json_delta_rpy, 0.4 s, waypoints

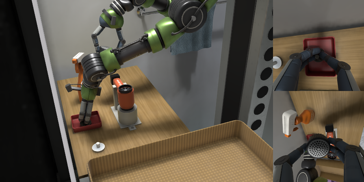R 531 -47 236, 29 11 -95, -95 17 -27, 50, tips 0 -35 145, 12 31 146, -12 32 146. L 677 58 30, 32 6 -95, -24 -96 -15, 2, tips 0 10 145, 12 -4 144, -12 -14 147. Base. Camera 805 982 677, -30 -81 -51, -93 38 -5

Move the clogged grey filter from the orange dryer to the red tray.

{"right": {"position": {"x": 0.7, "y": 0.1, "z": -0.1}, "grip": 0.28, "thumb": {"thumb_x": 0.0, "thumb_y": 34.1, "thumb_z": -11.1}, "index": {"index_x": 0.0, "index_y": -28.7, "index_z": -9.8}, "middle": {"middle_x": 0.0, "middle_y": -28.7, "middle_z": -9.7}}, "left": {"position": {"x": -0.9, "y": 3.6, "z": 19.6}, "rotation": {"roll": 0.0, "pitch": 0.3, "yaw": 1.6}, "grip": 0.15, "thumb": {"thumb_x": 0.0, "thumb_y": 8.9, "thumb_z": 0.8}, "index": {"index_x": 0.0, "index_y": -11.3, "index_z": 2.5}, "middle": {"middle_x": 0.0, "middle_y": -3.6, "middle_z": 0.0}}, "base": {"forward": 0.0, "left": -0.2, "turn_left": 0.0}}
